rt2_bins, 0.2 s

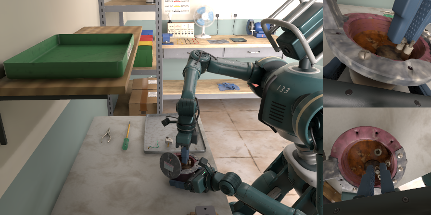R 436 24 94, 0 1 -100, -36 -93 -1, 12. L 449 35 24, 70 -65 -29, -68 -74 2, 99. Base. Camera 568 956 703, -5 -92 -39, -100 5 -1

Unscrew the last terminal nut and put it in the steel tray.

0 128 128 128 128 127 121 226 128 128 128 128 128 128 49 128 128 128
